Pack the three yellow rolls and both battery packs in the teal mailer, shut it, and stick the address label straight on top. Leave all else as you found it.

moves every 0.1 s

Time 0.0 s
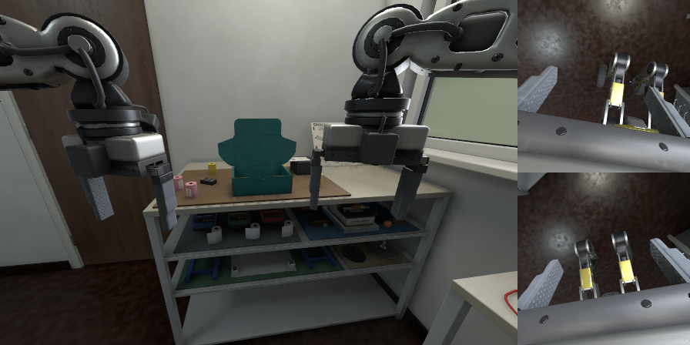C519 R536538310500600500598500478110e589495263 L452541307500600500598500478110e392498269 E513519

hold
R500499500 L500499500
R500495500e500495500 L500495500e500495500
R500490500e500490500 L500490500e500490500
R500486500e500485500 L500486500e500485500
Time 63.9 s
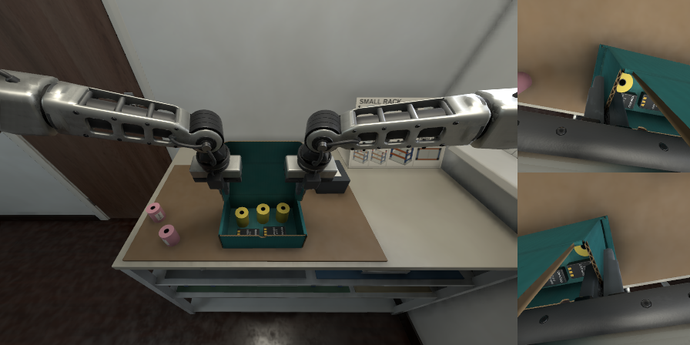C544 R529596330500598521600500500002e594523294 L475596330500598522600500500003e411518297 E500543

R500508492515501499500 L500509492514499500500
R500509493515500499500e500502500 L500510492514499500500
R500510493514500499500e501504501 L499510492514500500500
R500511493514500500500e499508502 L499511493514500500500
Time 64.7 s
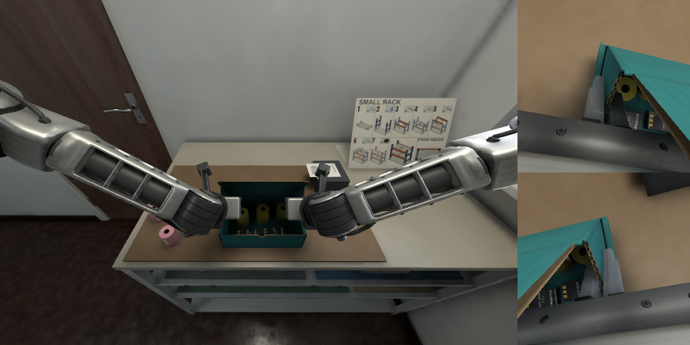C544 R529604324500575566600500500002e593532295 L475604325500576565600500500003e414525300 E500543

R500511496510500500500 L500512495512500500500
R500507497504500500500 L500508497507500500500
R500504498499500500500
hold
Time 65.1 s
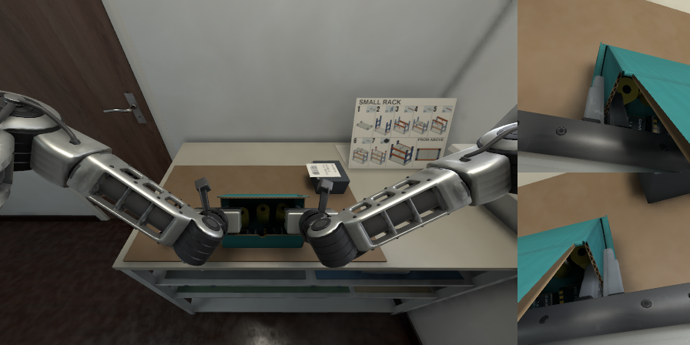C544 R529607324500566575600500500002e591538296 L475606324500567574600500500003e417531301 E500543

hold
R500502499497500500520
hold
R500501500
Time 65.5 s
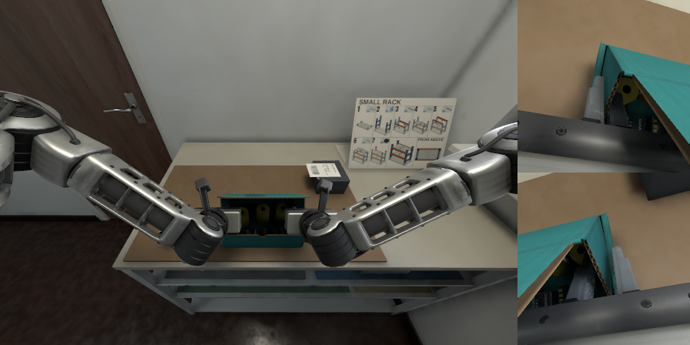C544 R529607323500568574600500500022e592537296 L475606324500567574600500500003e417531301 E500543

hold
R500500499499500500500
R500499491496500500500
R500499481493500500500
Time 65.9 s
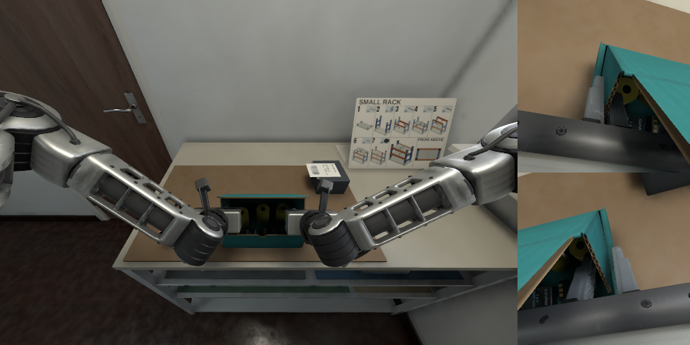C544 R529607320500571571600500500022e592537296 L475606324500567574600500500003e417531301 E500543

R501500474491500500500
R501500471489500499500
R500500474490500500500
R502500479492500500500
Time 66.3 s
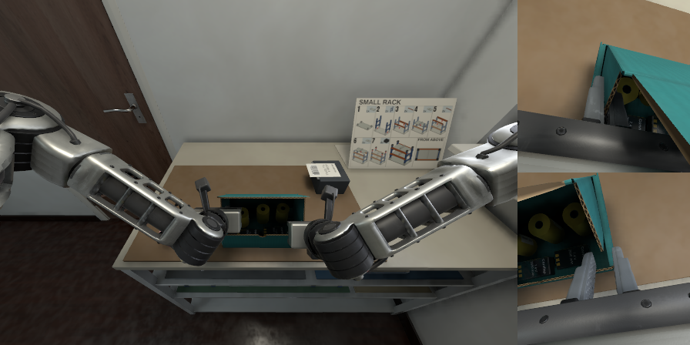C544 R529607309500580560600500500022e593536295 L475606324500567574600500500003e417531301 E500543

R513500488
R523500497498500500500
R524500505
R521498511498501500500
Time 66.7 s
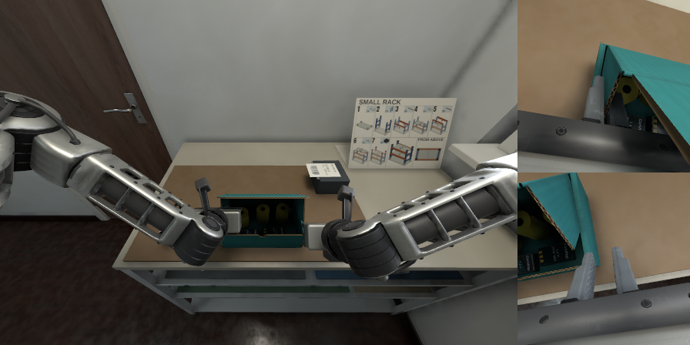C544 R538607308500582557600500500022e602534289 L475606324500567574600500500003e417531301 E500543

R522495523497502501500
R524491534495502501500
R522487539493502501500
R516482539492502501508e504479491
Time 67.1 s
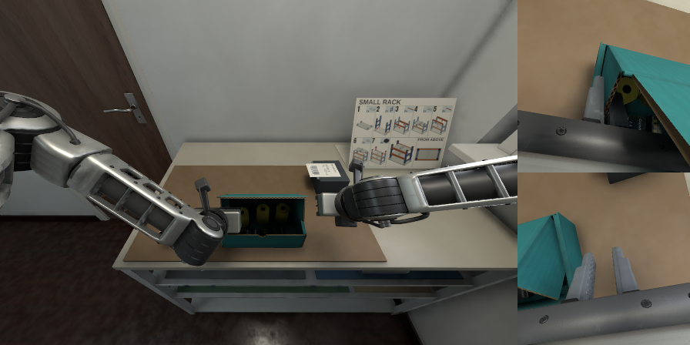C544 R547602323501587549600501496023e611526280 L475606324500567574600500500003e417531301 E500543

R505478531493502501500e496478500
R492474521493501501510
R478469511492500500500
R468466502492500500515
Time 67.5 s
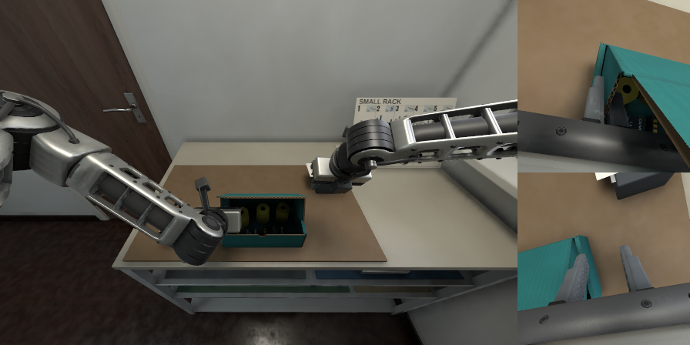C544 R542589331500592539600502495054e606516283 L475606324500567574600500500003e417530301 E500543

R463467495493499500500
R462470490492498499513
R462475486489498499500
R463478482486498500500
